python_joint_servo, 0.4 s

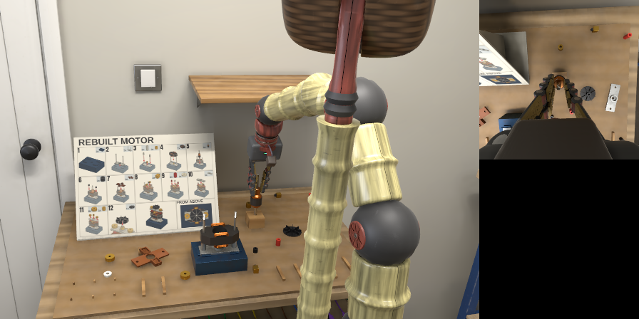R joints 7 6 22 86 -1 51 6, 664 -82 146, 27 -5 -96, -21 -98 0, 21. Torso joints 27. Base. Camera -439 520 766, 83 -40 -39, -42 -91 5
arm.servo_j([0.122, 0.099, 0.381, 1.494, -0.026, 0.890, 0.100])
arm.gripper.move(0.021)
torso.move(0.027)
base.move(0.000, 0.000, 0.000)

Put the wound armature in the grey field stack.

arm.servo_j([0.061, 0.014, 0.357, 1.533, -0.045, 0.959, 0.168])
arm.gripper.move(0.013)
